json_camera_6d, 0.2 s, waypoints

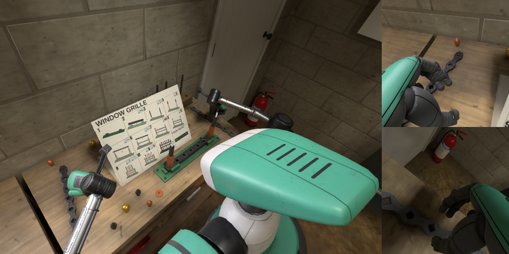R 130 -66 1167, -17 69 71, 63 -47 61, 39, tips 15 20 124, 24 73 126, 7 74 125, -10 40 66, -21 39 59. L -357 185 721, -8 29 95, 99 13 4, 39, tips 14 -20 124, 24 -74 126, 6 -74 126, -10 -40 66, -22 -40 59. Base. Camera 815, 15 -69 -71
{"right": {"position": [0.130, -0.066, 1.167], "rotation": [-0.755, -0.549, 0.358, 0.634, -0.473, 0.612], "gripper": 0.039, "thumb": [0.015, 0.020, 0.124], "index": [0.024, 0.073, 0.126], "middle": [0.007, 0.074, 0.125], "ring": [-0.010, 0.040, 0.066], "little": [-0.021, 0.039, 0.059]}, "left": {"position": [-0.357, 0.185, 0.721], "rotation": [0.113, -0.947, 0.299, 0.990, 0.131, 0.041], "gripper": 0.039, "thumb": [0.014, -0.020, 0.124], "index": [0.024, -0.074, 0.126], "middle": [0.006, -0.074, 0.126], "ring": [-0.010, -0.040, 0.066], "little": [-0.022, -0.040, 0.059]}, "base": [0.000, 0.000, 0.000]}

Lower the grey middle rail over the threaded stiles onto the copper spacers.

{"right": {"position": [0.130, -0.065, 1.168], "rotation": [-0.756, -0.548, 0.358, 0.633, -0.473, 0.612], "gripper": 0.039, "thumb": [0.015, 0.020, 0.124], "index": [0.024, 0.073, 0.126], "middle": [0.007, 0.074, 0.125], "ring": [-0.010, 0.040, 0.065], "little": [-0.022, 0.039, 0.059]}, "left": {"position": [-0.384, 0.200, 0.724], "rotation": [-0.021, -0.922, 0.387, 0.989, 0.037, 0.140], "gripper": 0.039, "thumb": [0.015, -0.020, 0.124], "index": [0.024, -0.074, 0.126], "middle": [0.006, -0.074, 0.126], "ring": [-0.010, -0.041, 0.065], "little": [-0.021, -0.040, 0.059]}, "base": [0.000, 0.000, 0.000]}
